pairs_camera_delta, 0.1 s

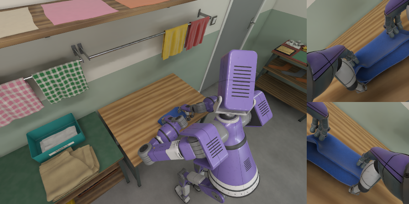R 245 108 1247, -5 64 77, -65 -61 46, 65, tips 15 7 125, 21 87 126, 4 87 125, -13 87 122. L 123 180 1179, -5 64 77, 56 65 -51, 64, tips 15 -7 124, 21 -86 125, 4 -86 125, -13 -87 121. Base. Camera 1052, 2 -66 -75

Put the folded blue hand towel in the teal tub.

R: position x=-3 y=-2 z=+3 rotation rx=-1.1 ry=+0.9 rz=-0.8 grip=-2 thumb thumb_x=+1 thumb_y=+3 thumb_z=+0 index index_x=+0 index_y=+0 index_z=+0 middle middle_x=+0 middle_y=-1 middle_z=+0 ring ring_x=+0 ring_y=-1 ring_z=+0 | L: position x=-2 y=-2 z=+3 rotation rx=-1.0 ry=+0.8 rz=-0.7 grip=-1 thumb thumb_x=+0 thumb_y=+0 thumb_z=+0 index index_x=+0 index_y=+1 index_z=+0 middle middle_x=+0 middle_y=+0 middle_z=+0 ring ring_x=+0 ring_y=+0 ring_z=+0
